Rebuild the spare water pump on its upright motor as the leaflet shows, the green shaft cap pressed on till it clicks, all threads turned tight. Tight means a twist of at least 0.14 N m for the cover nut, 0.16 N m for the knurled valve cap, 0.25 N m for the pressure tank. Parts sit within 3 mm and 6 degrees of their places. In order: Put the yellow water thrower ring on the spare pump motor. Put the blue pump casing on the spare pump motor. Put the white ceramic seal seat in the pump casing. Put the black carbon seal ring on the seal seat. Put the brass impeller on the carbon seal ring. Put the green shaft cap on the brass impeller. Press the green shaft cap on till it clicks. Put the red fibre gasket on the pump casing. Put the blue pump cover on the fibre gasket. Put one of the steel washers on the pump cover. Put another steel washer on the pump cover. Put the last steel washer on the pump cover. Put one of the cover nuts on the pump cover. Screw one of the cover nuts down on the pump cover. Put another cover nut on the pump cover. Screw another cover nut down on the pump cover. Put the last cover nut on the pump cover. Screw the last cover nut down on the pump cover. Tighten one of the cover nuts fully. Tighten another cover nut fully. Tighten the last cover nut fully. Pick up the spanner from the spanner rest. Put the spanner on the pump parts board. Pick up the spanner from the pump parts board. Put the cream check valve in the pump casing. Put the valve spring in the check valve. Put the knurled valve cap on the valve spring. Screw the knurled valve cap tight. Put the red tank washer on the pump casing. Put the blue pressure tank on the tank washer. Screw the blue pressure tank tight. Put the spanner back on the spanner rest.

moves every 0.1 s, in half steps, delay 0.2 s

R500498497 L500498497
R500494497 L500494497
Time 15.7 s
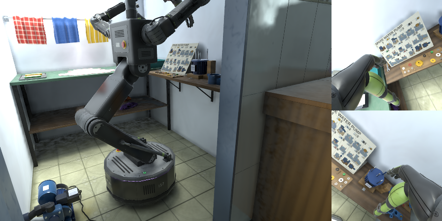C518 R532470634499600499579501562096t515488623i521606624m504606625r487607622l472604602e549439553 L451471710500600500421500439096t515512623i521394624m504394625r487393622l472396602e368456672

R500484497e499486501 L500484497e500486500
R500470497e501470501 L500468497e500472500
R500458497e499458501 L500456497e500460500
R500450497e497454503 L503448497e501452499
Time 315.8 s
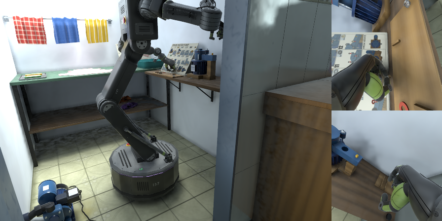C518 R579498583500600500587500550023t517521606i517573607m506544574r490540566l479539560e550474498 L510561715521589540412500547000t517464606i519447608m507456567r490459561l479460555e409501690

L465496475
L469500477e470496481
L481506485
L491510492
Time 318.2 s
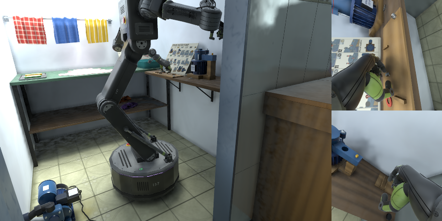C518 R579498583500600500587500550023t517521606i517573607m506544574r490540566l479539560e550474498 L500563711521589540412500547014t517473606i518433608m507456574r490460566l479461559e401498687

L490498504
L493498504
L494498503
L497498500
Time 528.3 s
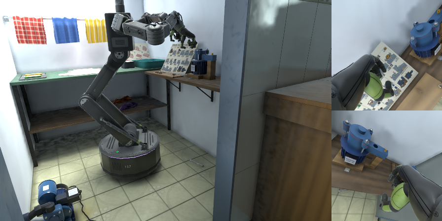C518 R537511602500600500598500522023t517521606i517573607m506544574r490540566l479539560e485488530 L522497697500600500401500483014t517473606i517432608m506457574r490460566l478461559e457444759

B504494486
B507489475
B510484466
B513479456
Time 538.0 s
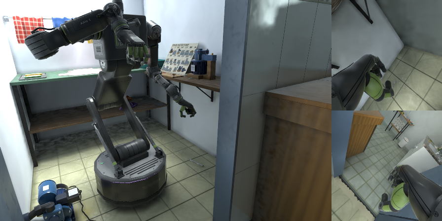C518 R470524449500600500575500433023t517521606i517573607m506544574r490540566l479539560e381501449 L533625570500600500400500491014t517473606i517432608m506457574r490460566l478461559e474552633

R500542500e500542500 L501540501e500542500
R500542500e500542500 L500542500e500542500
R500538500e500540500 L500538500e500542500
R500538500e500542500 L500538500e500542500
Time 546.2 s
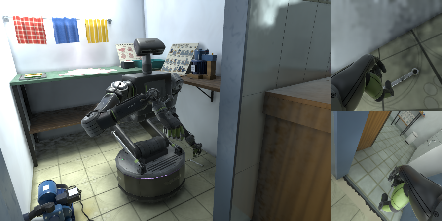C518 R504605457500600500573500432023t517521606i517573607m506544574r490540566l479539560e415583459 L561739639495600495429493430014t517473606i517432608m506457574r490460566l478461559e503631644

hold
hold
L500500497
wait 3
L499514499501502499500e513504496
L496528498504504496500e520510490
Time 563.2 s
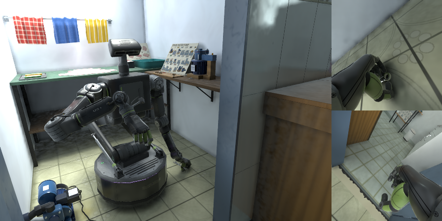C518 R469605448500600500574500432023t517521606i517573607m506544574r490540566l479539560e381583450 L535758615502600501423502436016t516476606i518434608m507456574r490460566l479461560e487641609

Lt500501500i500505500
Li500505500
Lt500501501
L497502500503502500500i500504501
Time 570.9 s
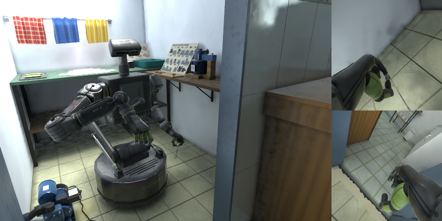C518 R469605448500600500574500432023t517521606i517573607m506544574r490540566l479539560e381583450 L520696606501600501404501473008t516473606i519444608m507455563r490457556l478458551e468610659

L517482444499518501500
L511486461499512501500
L504492480501506501500
hold
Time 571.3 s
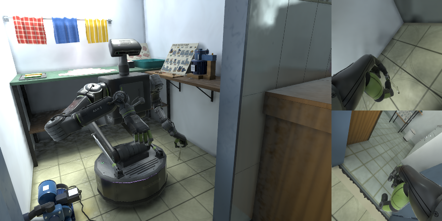C518 R469605448500600500574500432023t517521606i517573607m506544574r490540566l479539560e381583450 L524692593500600500401500489008t516473606i519444608m507455563r490457556l478458551e474614656

L500500500500500500500
hold
hold
R501496499 L501496499
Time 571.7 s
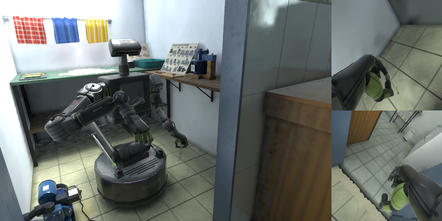C518 R469605448500600500574500432023t517521606i517573607m506544574r490540566l479539560e381583450 L524691591500600500400500491008t516473606i519444608m507455563r490457556l478458551e474615656

R501490499e500492500 L501490499e507488502
R501484499e500484500 L500482500e507480502
R501478499e499476501 L500476500e501474501
R500472500e499470499 L500472500e500472500
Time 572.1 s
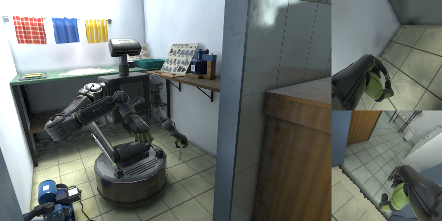C518 R469603448500600500574500432023t517521606i517573607m506544574r490540566l479539560e381581450 L524690591500600500400500491008t516473606i519444608m507455563r490457556l478458551e475612656

R500464500e500464500 L500464500e500464500
R500460500e500460500 L500458500e500458500
R501454499e500454500 L500452500e500454500
R501448499e501452499 L501448499e500454503
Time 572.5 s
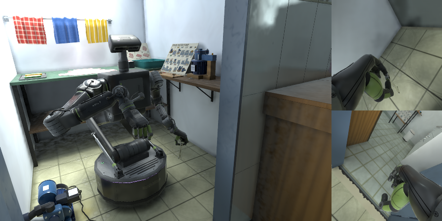C518 R469597448500600500574500432023t517521606i517573607m506544574r490540566l479539560e381574450 L524683591500600500400500490008t516473606i519444608m507455563r490457556l478458551e475605656

R501446499e503452497 L501444499e500454503
R501452499e501456499 L500450500e500456503
R500458497e500460500 L500458500e500458500
R500458497e500458500 L500458500e500458500
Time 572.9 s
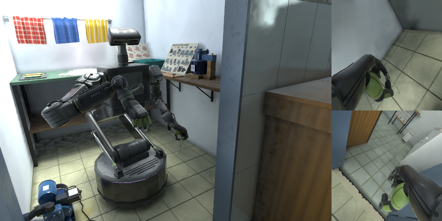C518 R469586448500600500574500432023t517521606i517573607m506544574r490540566l479539560e381563449 L524672591500600500400500490008t516473606i519444608m507455563r490457556l478458551e475595656

R501458499e500458500 L501458499e500458500
R501458499e500458500 L501458499e500458500
R500458500e500458500 L500456497e500458500
R500460500e499458501 L499458499e500458500
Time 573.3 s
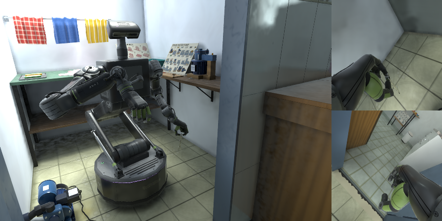C518 R469577448500600500574500432023t517521606i517573607m506544574r490540566l479539560e381554449 L524663591500600500400500490008t516473606i519444608m507455563r490457556l478458551e475586656

R501458499e500458500 L500458500e500456500
R501454499e500456500 L500454500e500454500
R501452499e500454500 L500452500e499454501
R501456499e500456500 L500454500e500456500
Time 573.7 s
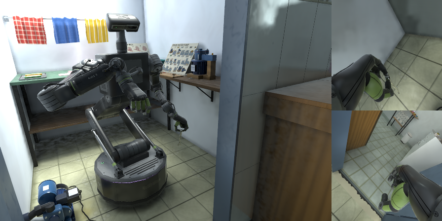C518 R469568448500600500574500432023t517521606i517573607m506544574r490540566l479539560e381545449 L524654591500600500400500490008t516473606i519444608m507455563r490457556l478458551e475577656

R500456497e500456500 L501454499e500456500
R501458499e499456501 L501456499e500456500
R500456500e500454500 L501454499e500456500
R500456500e500456500 L500456500e500456500
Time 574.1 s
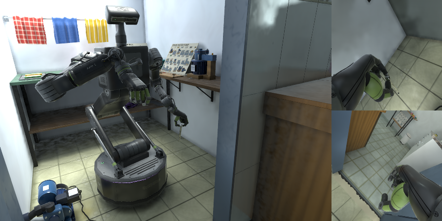C518 R469558448500600500574500432023t517521606i517573607m506544574r490540566l479539560e381536449 L524644591500600500400500490008t516473606i519444608m507455563r490457556l478458551e475567656

R501454499e500456500 L500456500e501456501
R501458499e500458500 L500458500e500456500
R501456499e500456500 L501454499e500456500
R501454499e500456500 L501452499e500456500
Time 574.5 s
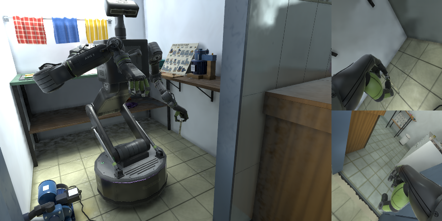C518 R469548448500600500574500432023t517521606i517573607m506544574r490540566l479539560e381526449 L524635591500600500400500490008t516473606i519444608m507455563r490457556l478458551e475558656

R501456499e500456500 L500456500e500456500
R500458500e499458501 L500458500e500456500
R499458499e497456500 L500456500e500456500
R500456497e500456500 L501454499e500456500
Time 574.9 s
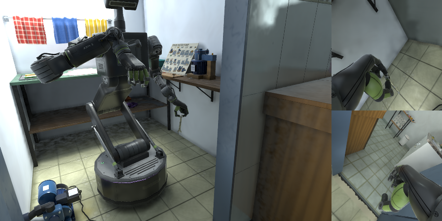C518 R469539448500600500574500432023t517521606i517573607m506544574r490540566l479539560e381517449 L524625591500600500400500490008t516473606i519444608m507455563r490457556l478458551e475548656

R501452499e501456499 L500452500e500456500
R500454500e501456499 L500454500e500456500
R500458500e500458500 L500458500e500458500
R500458500e500458500 L501458499e500458500
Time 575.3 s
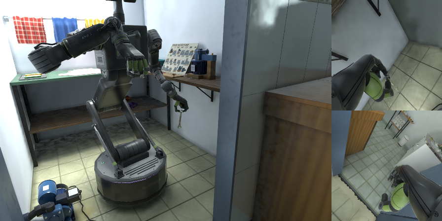C518 R469529448500600500574500432023t517521606i517573607m506544574r490540566l479539560e381507449 L524615591500600500400500490008t516473606i519444608m507455563r490457556l478458551e475539656

R501458499e500456500 L501456499e500458500
R501458499e500456500 L500456500e500458500
R500458500e500460500 L500458500e500458500
R500456500e500458500 L500456500e500458500
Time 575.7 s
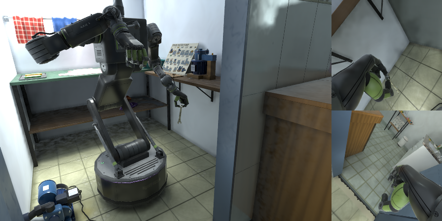C518 R469521448500600500574500432023t517521606i517573607m506544574r490540566l479539560e381498449 L524606591500600500400500490008t516473606i519444608m507455563r490457556l478458551e475530656

R500458500e500458500 L500456500e500458500
R501460499e500460500 L500460500e500458500
R500464500e499462501 L500464500e500460497
R500470500e496464501 L500470500e500464497
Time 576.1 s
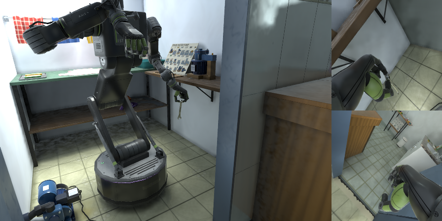C518 R469512448500600500574500432023t517521606i517573607m506544574r490540566l479539560e381489449 L524597591500600500400500490008t516473606i519444608m507455563r490457556l478458551e475521656

R500478500e497472500 L500476500e500472497
R500484500e500482500 L500482500e500482500
R500490500
R500494500 L500494500
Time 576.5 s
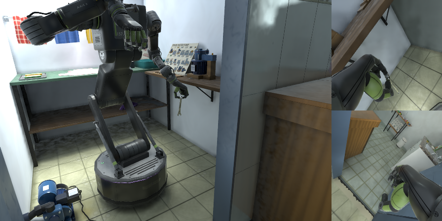C518 R469506448500600500574500432023t517521606i517573607m506544574r490540566l479539560e381483450 L524592591500600500400500490008t516473606i519444608m507455563r490457556l478458551e475515656

hold
hold
L500498500
hold
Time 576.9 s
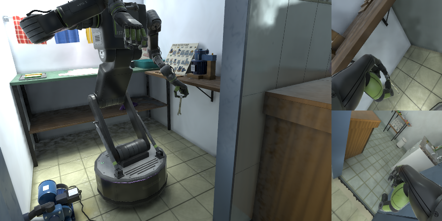C518 R469505448500600500574500432023t517521606i517573607m506544574r490540566l479539560e381483450 L524591591500600500400500490008t516473606i519444608m507455563r490457556l478458551e475514656

B500500503
B500500511
B499500524
B499501538
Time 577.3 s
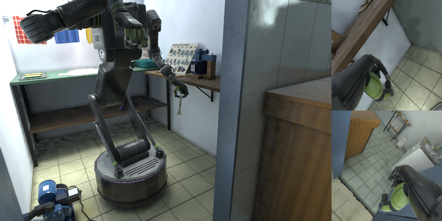C518 R470505448500600500574500433023t517521606i517573607m506544574r490540566l479539560e382483449 L524591592500600500401500490008t516473606i519444608m507455563r490457556l478458551e474515657

B499501550
B499501560
B498501568
B498501573
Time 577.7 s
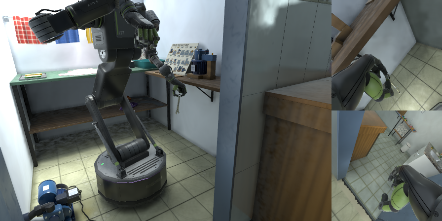C518 R484505454500600500582500442023t517521606i517573607m506544574r490540566l479539560e399483444 L521591604500600500402500478008t516473606i519444608m507455563r490457556l478458551e461515662

B498501576
B498501576
B498501573
B498501567
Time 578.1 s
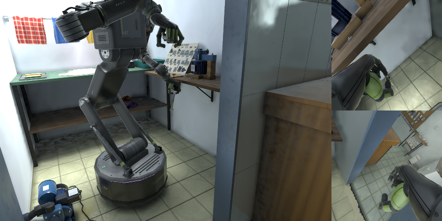C518 R507505470500600500592500462023t517521606i517573607m506544574r490540566l479539560e428483441 L510591623500600500410500457008t516473606i519444608m507455563r490457556l478458551e439514668

B498501559
B498501549
B499501538
B500500525
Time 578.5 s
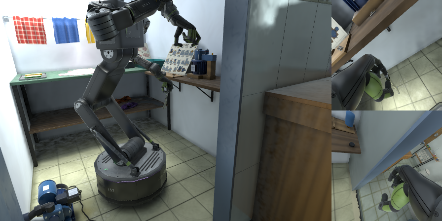C518 R525505487500600500598500480023t517521606i517573607m506544574r490540566l479539560e450483444 L498591639500600500420500441008t516473606i519444608m507455563r490457556l478458551e421514669

B500500511
B500501508
B501504516
B502507530
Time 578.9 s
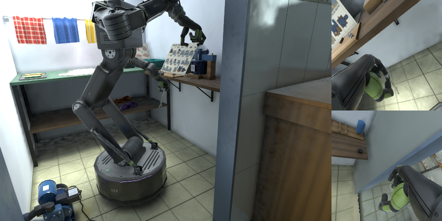C518 R530505494500600500599500486023t517521606i517573607m506544574r490540566l479539560e456483445 L493591643500600500424500436008t516473606i519444608m507455563r490457556l478458551e416514668

B503510543
B504513555
B504515564
B504516570
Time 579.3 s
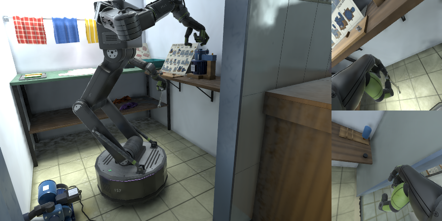C518 R538505507500600500600500496023t517521606i517573607m506544574r490540566l479539560e473483453 L487591652500600500430500428008t516473606i519444608m507455563r490457556l478458551e406515670

B504517574
B504518577
B504518577
B504517573
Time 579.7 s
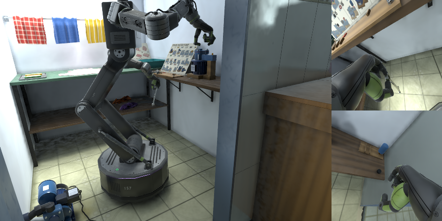C518 R553505538500600500598500517023t517521606i517573607m506544574r490540566l479539560e501483472 L472591669500600500447500415008t516473606i519444608m507455563r490457556l478458551e388514669

B504515567
B504513559
B503511550
B503509538
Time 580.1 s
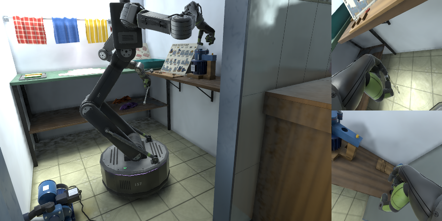C518 R560505572500600500593500538023t517521606i517573607m506544574r490540566l479539560e523483495 L454591683500600500466500406008t516473606i519444608m507455563r490457556l478458551e373514665

B502506525
B501503512
hold
hold
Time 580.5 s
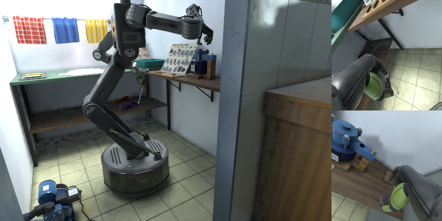C518 R561505588500600499588500547023t517521606i517573607m506544574r490540566l479539560e530483505 L444591688500600500476500403008t516473606i519444608m507455563r490457556l478458551e366514662

hold
hold
hold
L501486513500504500500
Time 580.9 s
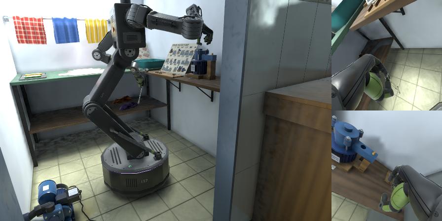C518 R561505588500600500588500547023t517521606i517573607m506544574r490540566l479539560e530483505 L444591687500600500476500403008t516473606i519444608m507455563r490457556l478458551e367514662

L502472523500510500500
L502460536500514500500
L503452545500516500500
L504440555500520500500e489436577
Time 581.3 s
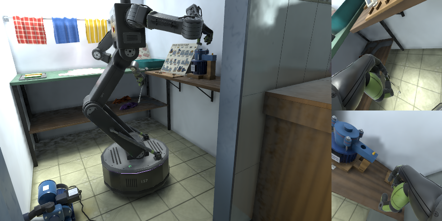C518 R561505588500600500588500547023t517521606i517573607m506544574r490540566l479539560e530483505 L444586692500600500470500405008t516473606i519444608m507455563r490457556l478458551e365510668

L504432564500524500500
L506426567500528500500e488412570
L506422567500528500500e485428535
L509416564500528500500e478460493
